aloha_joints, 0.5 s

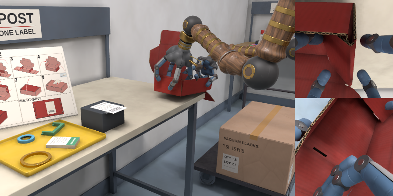R joints 54 17 -49 79 71 -89 1, 642 -170 904, 11 84 -53, 99 -13 1, 155, tips 0 -83 180, -25 0 111, 3 92 180, 17 0 147. L joints 25 12 -52 106 1 -91 -22, 661 50 945, 40 -6 -91, -57 77 -30, 85, tips 0 52 179, 60 -2 180, 0 -52 179, -52 0 179. Torso joints 532. Base. Camera -36 1197 1264, 56 -78 -29, -81 -59 0
[0.440, 0.208, -0.910, 1.858, 0.024, -1.588, -0.392, 0.43, 0.000, 0.052, 0.179, 0.060, -0.002, 0.180, 0.000, -0.052, 0.179, -0.052, 0.000, 0.179, 0.947, 0.300, -0.853, 1.381, 1.241, -1.558, 0.009, 0.79, 0.000, -0.083, 0.180, -0.025, 0.000, 0.111, 0.003, 0.092, 0.180, 0.017, 0.000, 0.147, 0.532, 0.000, 0.000, 0.000]

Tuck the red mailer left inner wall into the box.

[0.452, 0.180, -0.919, 1.876, -0.026, -1.559, -0.410, 0.43, 0.000, 0.052, 0.179, 0.041, 0.004, 0.175, -0.001, -0.053, 0.179, -0.052, 0.000, 0.178, 0.949, 0.297, -0.852, 1.383, 1.237, -1.556, 0.015, 0.72, 0.000, -0.077, 0.180, -0.026, 0.000, 0.113, 0.000, 0.085, 0.181, 0.021, 0.000, 0.142, 0.532, 0.000, 0.000, 0.000]
